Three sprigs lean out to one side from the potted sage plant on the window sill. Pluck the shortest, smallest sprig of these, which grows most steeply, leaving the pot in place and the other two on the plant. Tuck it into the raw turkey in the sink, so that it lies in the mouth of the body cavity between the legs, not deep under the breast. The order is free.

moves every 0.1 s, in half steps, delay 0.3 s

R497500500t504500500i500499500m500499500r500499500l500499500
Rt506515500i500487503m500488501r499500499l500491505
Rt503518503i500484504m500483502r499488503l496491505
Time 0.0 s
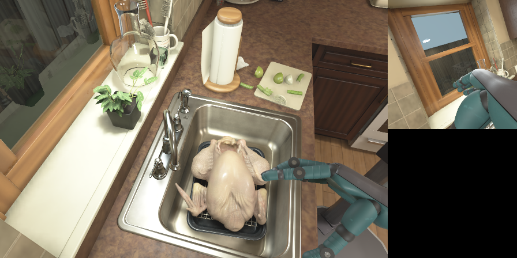C551 R537586284412540474461473588093t515490622i521603619m504605623r487605619l472601598e611590285

Rt500526504i501485503m499486502r497483504l495490505
Rt500523501i500485501m499483499r497483503l497486505
Rt500515500i500484500m500483498r498483502l498485504
Rt500506499i499487500m501484497r500483500l499485503
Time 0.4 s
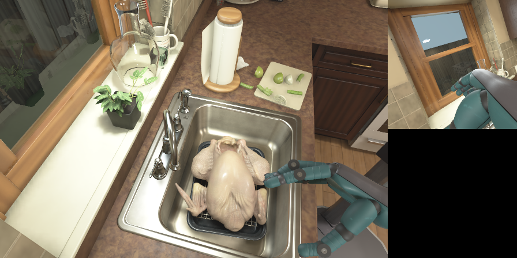C551 R537586284412540474461473588072t519504624i521591622m504592624r486599621l469593603e610590285

Rt500504499i500490500m501484496r502483499l502486502
Rt501504499m501485495r502484498l504487500
Rt501508498i500497500m501485494r502484497l505487500
Rt501506498m501486493r502484496l505487499
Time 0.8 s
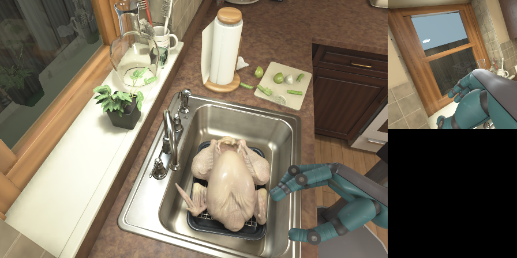C551 R537586284412540474461473588036t519522625i521573623m504573622r484577623l466576608e611590285

Rm500486492r502485495l505487498
Rm500487491r502485494l505488497
Rm500488491r502486493l505488496
Rm500489490r502486492l505489495
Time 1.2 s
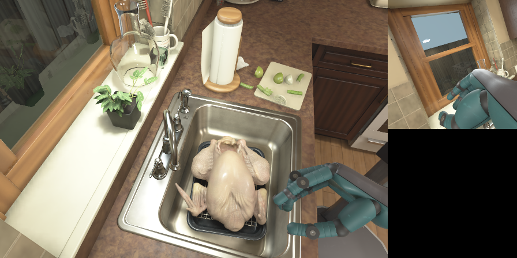C551 R537586284412540474461473588019t520529623i521569623m505556616r487559620l471561608e611590285

Rm500490489r502487491l504491496
R494502501m500490489r502488490l503494496
Rm501491488r501491492l502496497
Rm501493488r501494493
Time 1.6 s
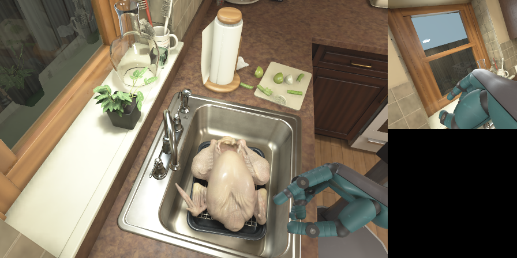C551 R537586284412540474461473588008t520531622i521569623m505538603r490539611l478544603e611590285

Rm500496491r501496494l503497497
Rm500498493l503497497
R495502503l502499498
R489504519497502497500m500500497r500499498l502499498
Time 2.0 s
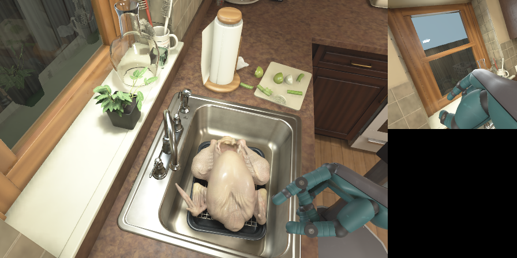C551 R536586284412540474461473588003t520531622i521569623m506528588r491528601l479539599e610590285

R481508542495504496500m500500497r500500498l502499498
R471514567494506492500l503498497
R464518587492508491500m500501497r500500498l503498497
R457520605489508491500r500500498l503498497
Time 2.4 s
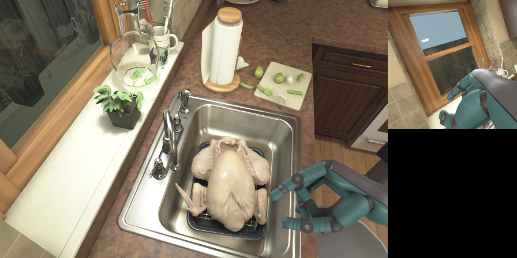C551 R536587286412540474462474588003t520530622i521569623m505527583r492526597l479537597e609590286

R452522614488510490500m500501497r500500498l502498497
R451524618489512488500m500501497r500500498l502498497
R451524618489512488500m500501497r500500498l503498497
R451524615489510488500m500501497r500500498l503498497
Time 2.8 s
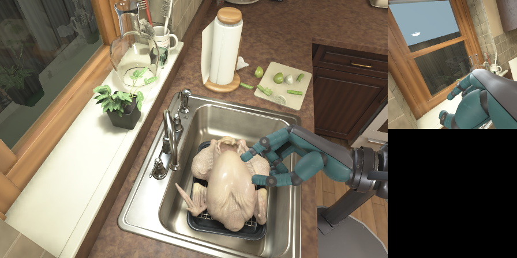C551 R527591307414544475465483592003t520531622i521569623m505528579r492525593l480535594e603590299

R451524615489510488500m500501497r500500498l503498497
R451524618489512488500m500500498r499500498
R451522618489512488500r499500498l502498497
R451524618489512488500r500500498
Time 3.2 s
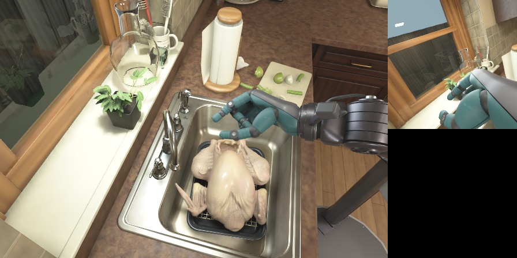C551 R517596332416550477471494595004t520531622i521569623m505529575r492524590l481533592e592589317

R451524618489512488500r500500498l503499497
R451524615489512488500r500500498l503499497
R451524615489512488500r500500498
R450524617489512488500r500500498l503499497
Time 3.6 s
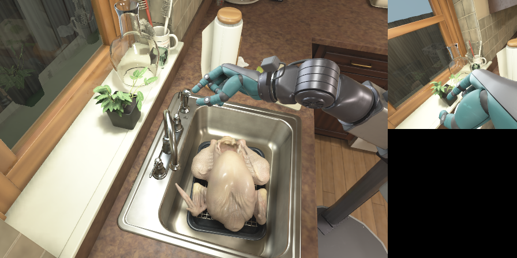C551 R507602358419555479478505597004t520531622i521569623m506529574r492523586l481532590e579587337

R451524618489510488500r500500498
R453524617489510488500r500500498l502499497
R450524614488512490500r499501498l502499497
R446532606489512488500r499501498
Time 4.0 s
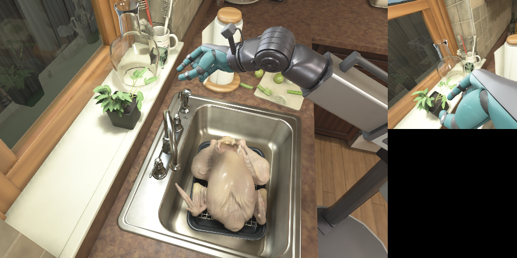C551 R496607383422560480487515598004t520531622i521569623m506529574r492523583l481531587e565586357

R445540592489510488500r499501498l503499497
R446546565491510490500r500501498l503499497
R454550537492508494500r500501497
R464542512495506496500l502499497
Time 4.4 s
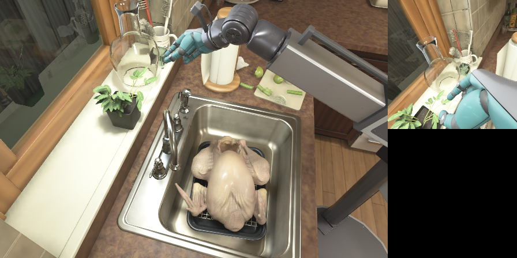C551 R486613407426564480495525597004t520531622i521569623m506529574r492523579l481530585e550586379

R476530498498504496500r500500497
R488514493r500500497l502500497
Rr500501497
Rl502500497
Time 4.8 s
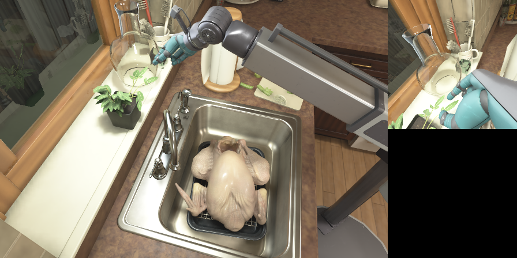C551 R477623415428567480502530595004t520531622i521569623m506529574r492524575l482529583e538591389

Rr499501498l502500497
Rr499501498
Rr499501497l502500497
R498498496r500501498l502499497
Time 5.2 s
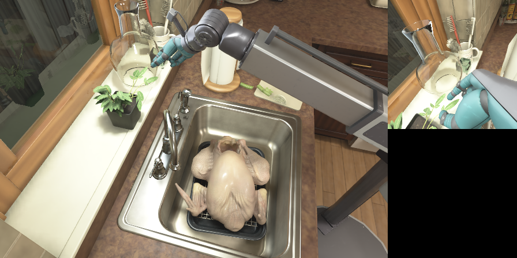C551 R476624414428567480502530595004t520531622i521569623m506529574r492525572l482529580e536592388

R499498494l502500497
Rl502500497
hold
Rl501500497
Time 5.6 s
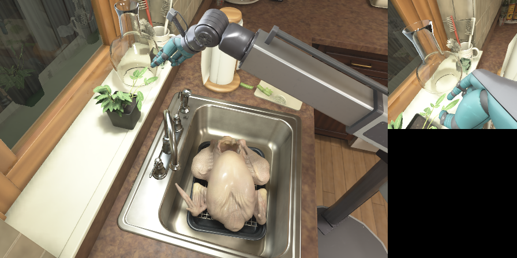C551 R476624414428567481502530595004t520531622i521569623m506529574r492526568l483528577e536592388

hold
R490504497499500502500l501500497
R474512497498500506500l502500497
R464518496498500509500l502500497
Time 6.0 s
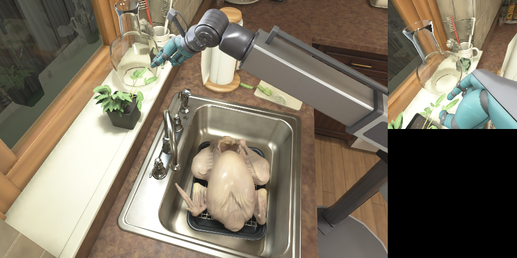C551 R476624414428567481502530595004t520531622i521569623m506529574r492526567l482528575e536592388

R463520495498502509500l502500497
R468518494498500506500l502500497
R475518492499500504500l502500497
R478516492l502500497
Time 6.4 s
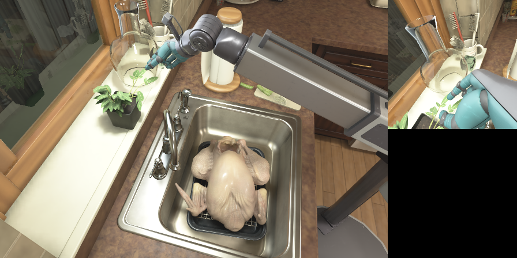C551 R471627414426564480501531595004t520531622i521569623m506529574r492526567l482528573e533595388

R478516492l502500497
R479514493l502500497
R481514492
R488510493l501500497
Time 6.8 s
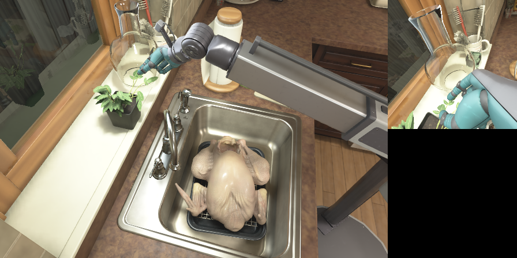C551 R465630413424561479500532595004t520531622i521569623m506529574r492526567l482528571e529599388

R494504495
Rl502501497
Rl502501497
Ri500499500
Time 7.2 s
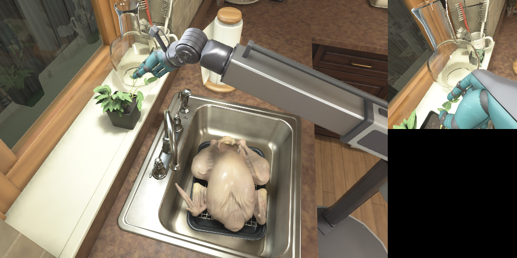C551 R462633412424561479500532595004t520531622i521569623m506529574r492526567l482528569e525602387

Rt500512499i501496500l501501497
Ri501491498
Ri500491498
Ri500491498
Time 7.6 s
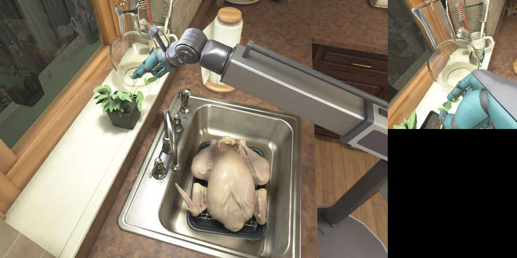C551 R462633412424561479500532595003t520531622i521568623m506529574r492526567l482528567e525602387

Rt500506498i499491497l502500499
Rt501508497i499491497
Rt500509496i499492497
Rt501510496i499492497
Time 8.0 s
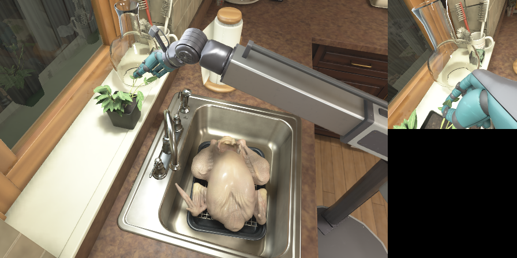C551 R462633411424561479500532595000t520541622i522558621m506529574r492526568l481529565e525602387

Rt502510495
Rt502511495
Rt502512495
hold
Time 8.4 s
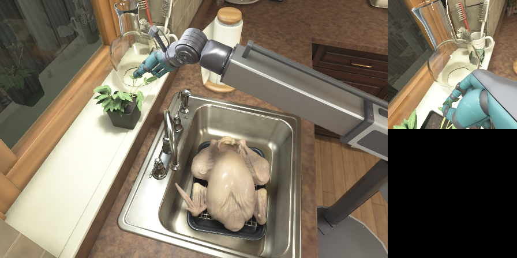C551 R462633411424561479500532595000t520542621i521556620m505529574r492526568l482529565e525602387

hold
hold
hold
R500500500
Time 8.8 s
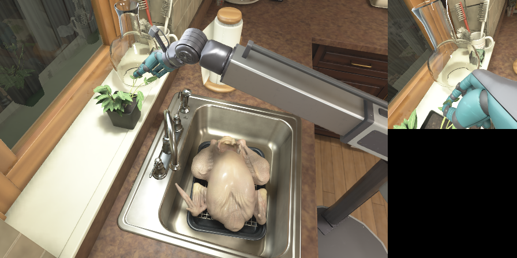C551 R462633411424561479500532595000t520543621i521557621m505529574r492526568l482529565e525602387

hold
hold
hold
R501502498
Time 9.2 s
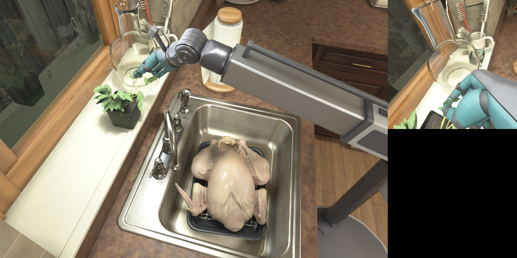C551 R462633412424561479500532595000t520543621i521557621m505529574r492526568l482529565e525602387

R501506498
R500506497
hold
hold
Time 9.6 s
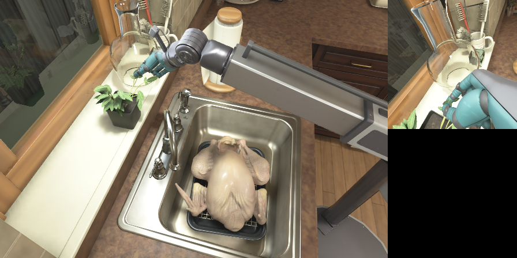C551 R462633412424561479500532595000t521543621i521557621m505529574r492526568l482529565e525602387

R495450493
R499400492
R527398505503496497500
R559424520507488495500
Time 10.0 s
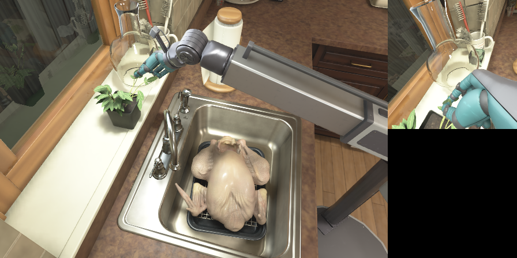C551 R462633412424561479500532595000t521543621i521557621m505529574r492526568l482529565e525602387

R585448523513478490500
R599466515521470487500
R594488500524464484500
R583510491525460482500
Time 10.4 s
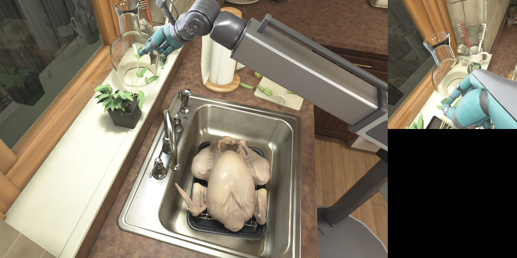C551 R470613414427564477495529596000t521544621i521557621m505529574r492526568l482529565e531586389

R576520487525460482500
R577522486527460480500
R575520484527460480500
R575522484527460480500
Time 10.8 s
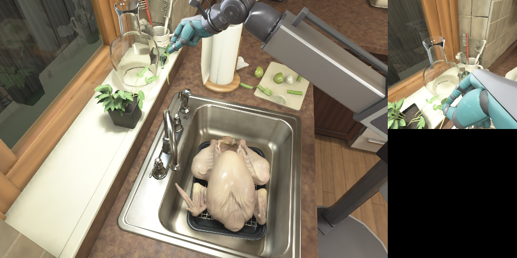C551 R489612415440575473475515596000t521544621i521557621m505529574r492526568l482529565e549582392

R571528483527458480500
R567534482527458480500
R554554482527460480500
R541572482527460480500
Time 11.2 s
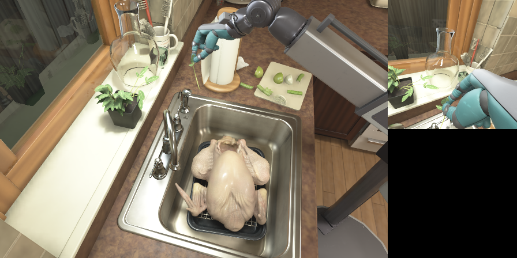C551 R509618412462589475445500584000t521544621i521557621m505529574r492526568l482529565e564584392

R534584481527460480500
R534588481527460480500
R532588480527460480500
R532588480527460480500
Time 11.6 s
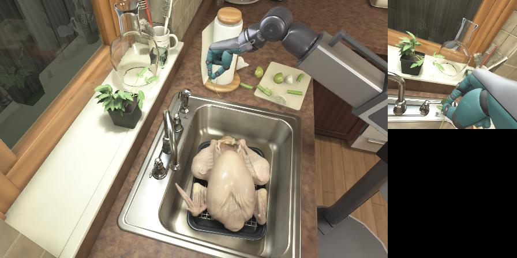C551 R520629409479596484425494566000t521544621i521557621m505529574r492526568l482529565e574592390

R533590478527460480500
R535590480527460480500
R534588481525460482500
R531588481525462482500
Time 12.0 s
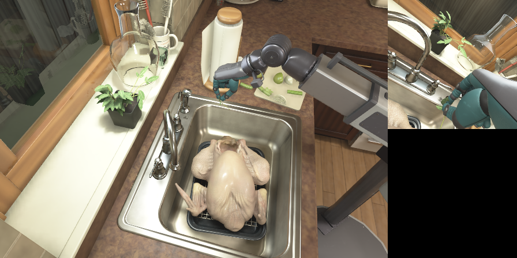C551 R529651406497600503407496535000t521544621i521557621m505529574r492526568l482529565e578607387

R527586483522466482500
R520584485520470485500
R512580489515478489500
R504574493509484492500
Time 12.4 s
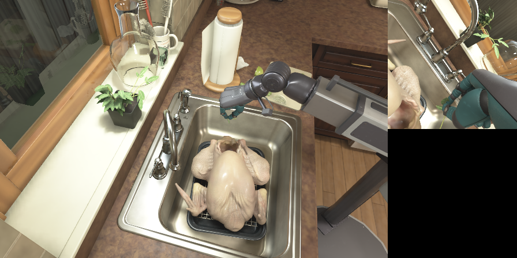C551 R537671403506597523400505507000t521544621i521557621m505529574r492526568l482529565e583622382

R500558497507490495500
R500538497505494497500
R500518497
hold
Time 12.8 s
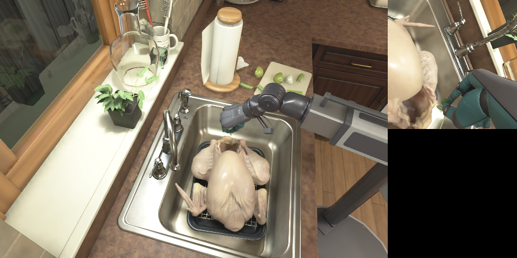C551 R539688402509594534401512492000t521544621i521557621m505529574r492526568l482529565e584636379

hold
hold
R497516495497502500500
R495532493493502499500
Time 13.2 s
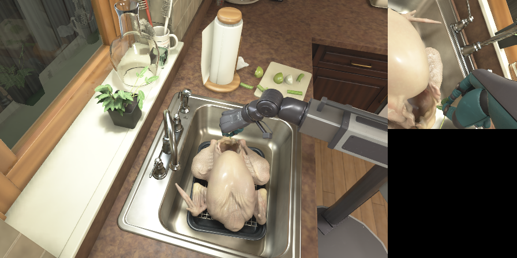C551 R539691402509593536401513490000t521544621i521557621m505529574r492526568l482529565e584640379

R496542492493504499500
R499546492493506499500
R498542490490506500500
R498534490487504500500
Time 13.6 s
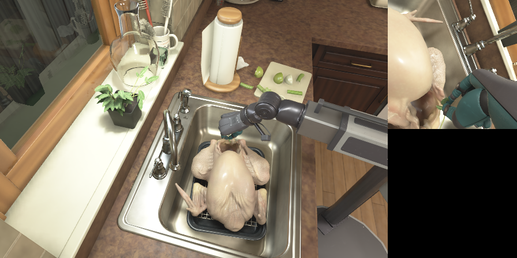C551 R539696401510594532401513491000t521544621i521557621m505529574r492526568l482529565e583642379

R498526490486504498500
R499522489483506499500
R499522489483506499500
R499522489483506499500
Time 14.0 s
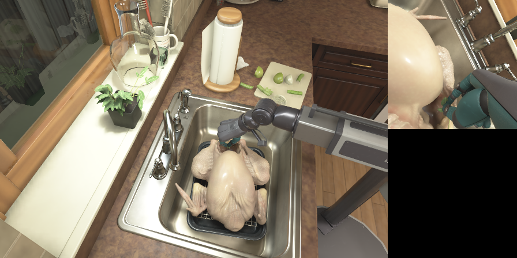C551 R539704399511596525401513494000t521544621i521557621m505529574r492526568l482529565e583649380

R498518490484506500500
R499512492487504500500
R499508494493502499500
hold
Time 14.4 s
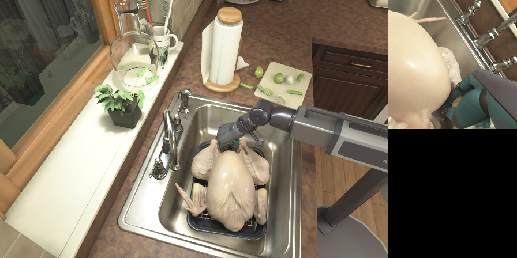C551 R539709396513598512401514497000t520544621i521557621m505529574r492526568l482529565e582653383

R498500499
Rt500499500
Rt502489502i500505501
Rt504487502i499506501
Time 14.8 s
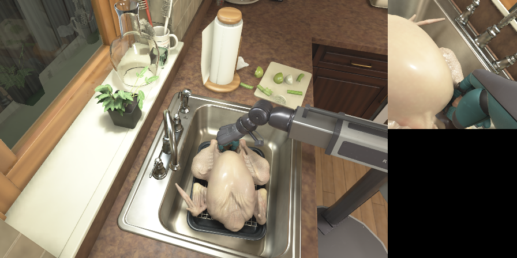C551 R539711395513599507401514498000t520544621i521557621m505529574r492526568l482529565e581654385

Rt505487501i499506501
Rt501495500i499507501
Rt498499500i499508501
Rt495501501i500509502
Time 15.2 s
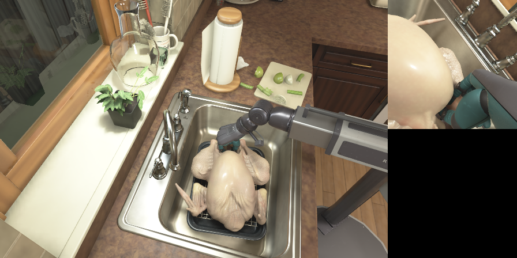C551 R539710395513599507401514498000t523534623i520559621m505529574r492526568l482529565e581654385

Rt494501501
Rt494501502i502509502
Rt498501501i502509502
Rt502500500i503508501
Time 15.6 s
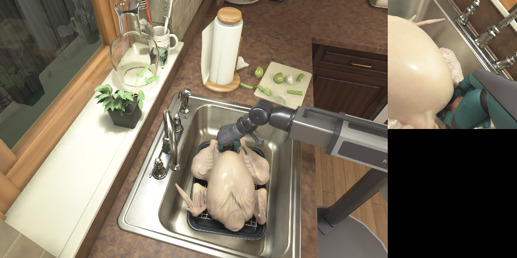C551 R539710395513599507401513497000t520535622i520561621m505529574r492526568l482529565e582654385

Rt504500499i502507501
Ri501504500
Ri499505500
R496500499t502499499i498505500
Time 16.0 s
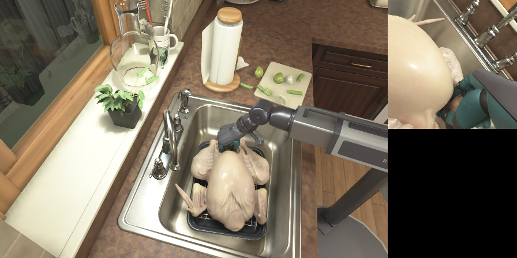C551 R539710396513599507401513498000t518535623i522564622m505529574r492526568l482529565e582654385

R496488499i498507501
R494472501t501500500i498506501
R490454502i498504501
R489440504i499501500
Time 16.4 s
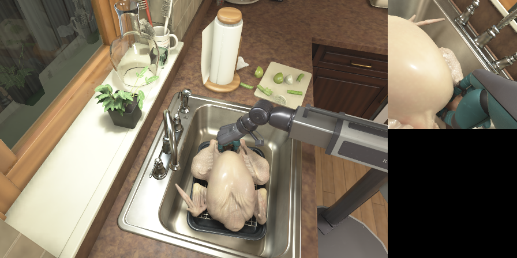C551 R539710395513599507401513497000t521535622i521564621m505529574r492526568l482529565e582654385

R492444504t499500500i501496500
R496470502i502496500
Ri502496500
R498500499t499499500i501496500
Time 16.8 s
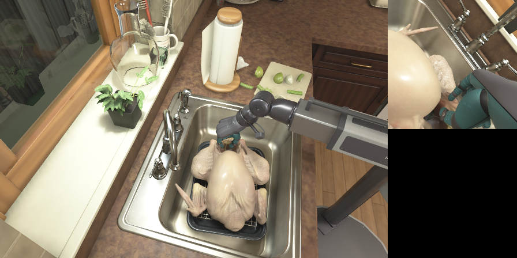C551 R537700396513599507401513498000t522535622i519568622m505529574r492526568l482529565e580646385

R498494499i500496500
R497480500
R495460503i500501500
R491440505i500503500
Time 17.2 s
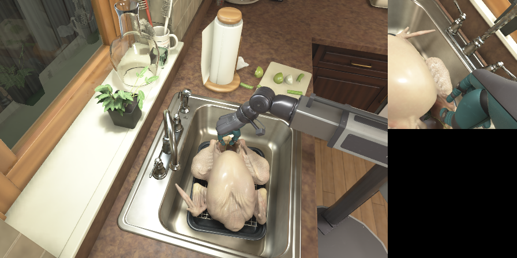C551 R537697397513599507401514498000t521535622i521563622m505529574r492526568l482529565e580643386

R489426507
R488424508i500499500
R491432508i500497500
R493450505
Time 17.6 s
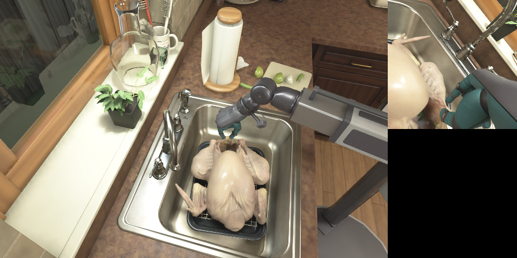C551 R536687398513599507401513498000t520534622i521563622m505529574r492526568l482529565e579636387

R493468502i500502500
hold
hold
R500500497i500499500
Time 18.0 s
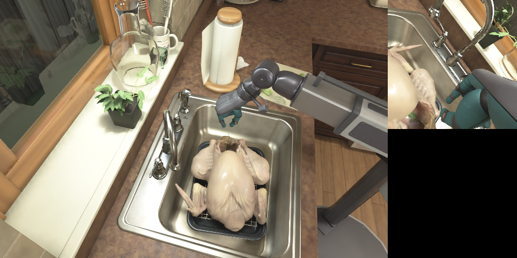C551 R535674400513599507401513498000t520534622i521561622m505529574r492526568l482529565e577625388

Ri500497500
Ri500498500
Ri500501500
Ri500502500
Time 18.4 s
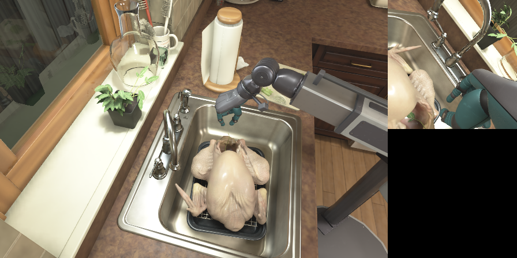C551 R534673400513599507401514498000t520534622i521563622m505529574r492526568l482529565e577623389

hold
Ri500501500
hold
hold
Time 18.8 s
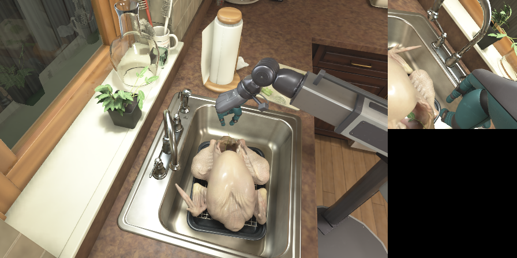C551 R534673400513599507401514498000t520534622i521563623m505529574r492526568l482529565e577623389

hold
hold
hold
hold
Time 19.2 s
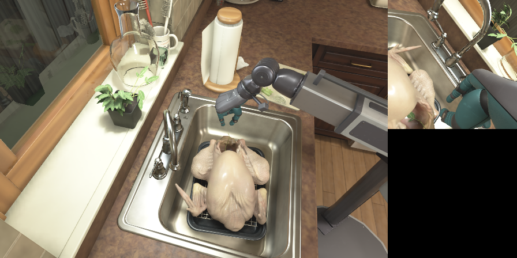C551 R534673400513599507401514498000t520534622i521563623m505529574r492526568l482529565e577623389

hold
hold
hold
hold
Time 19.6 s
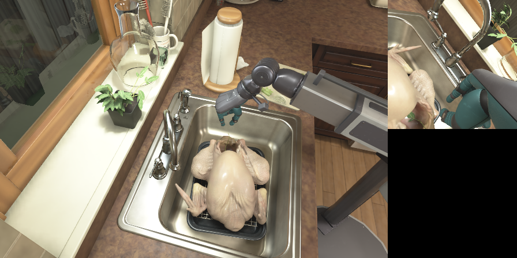C551 R534673400513599507401514498000t520534622i521563623m505529574r492526568l482529565e577623389

done
